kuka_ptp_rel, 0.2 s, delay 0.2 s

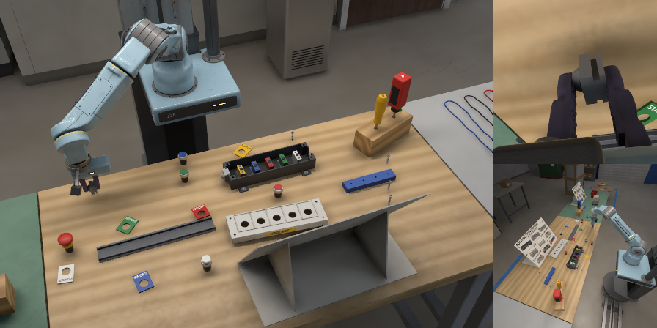R joints 15 54 -41 82 18 70 98, 534 -366 55, -1 0 -100, 1 100 0, 23. Torso joints 507. Base. Camera 1671 -258 1170, -67 22 -70, 33 94 -2

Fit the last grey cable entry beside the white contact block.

PTP_REL {A1 -4.56, A2 -4.41, A3 2.20, A4 5.15, A5 -2.40, A6 -3.32, A7 -6.21}
GRIP(0.0)
